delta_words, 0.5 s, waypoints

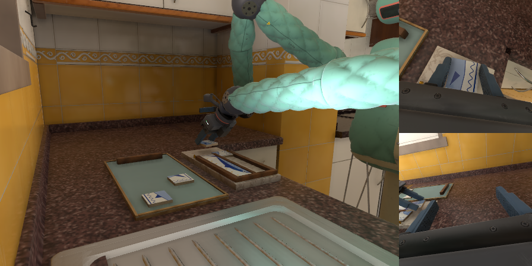R 42 151 1187, -85 1 -52, -52 -7 85, 110. L 21 216 942, -45 71 54, 77 0 64, 54. Camera 1189, 0 20 98, 100 0 0

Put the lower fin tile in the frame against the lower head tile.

R left 1 up 1 near 1 tipaway 0 L right 23 down 12 away 16 cw 12 close 10
